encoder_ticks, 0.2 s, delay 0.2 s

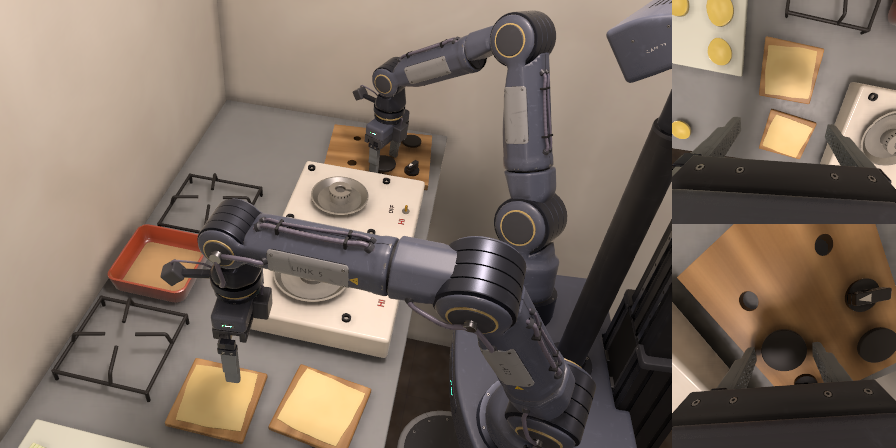R joints 32 14 -5 99 -18 56 2, 360 -477 36, 0 0 -100, -50 -87 0, 73. L joints -17 29 -9 69 -16 86 10, 525 202 190, 0 0 -100, 0 -100 0, 110. Torso joints 452. Base. Camera 331 791 1008, 8 -72 -68, -99 -14 3
2413,2208,1994,3177,1843,2682,2069,73,1860,2379,1950,2829,1869,3026,2167,110,452,0,0,2048

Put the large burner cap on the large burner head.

2412,2209,1993,3177,1843,2683,2075,47,1860,2379,1950,2829,1869,3026,2167,110,452,0,0,2048
